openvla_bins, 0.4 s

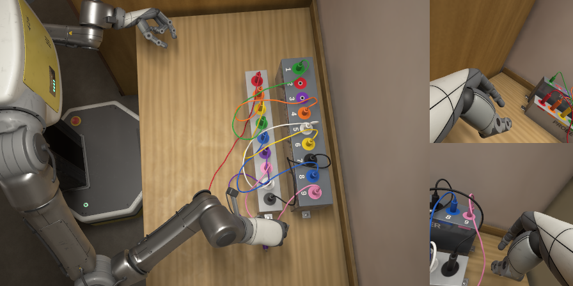R 157 222 1245, 19 9 98, 96 20 -21, 12, tips 15 30 134, 17 71 136, 6 47 80, -11 43 71. L -145 -322 1421, 66 66 35, -65 74 -18, 12, tips 15 -30 134, 17 -71 135, 7 -47 80, -11 -44 71. Base. Camera 1460, -1 -24 -97

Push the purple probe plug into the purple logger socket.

130 184 176 105 97 82 29 128 128 128 128 128 128 128 128 128 128 128 128 128 128 128 128 128 128 30 128 128 128 128 128 128 128 128 128 128 128 128 128 128 128
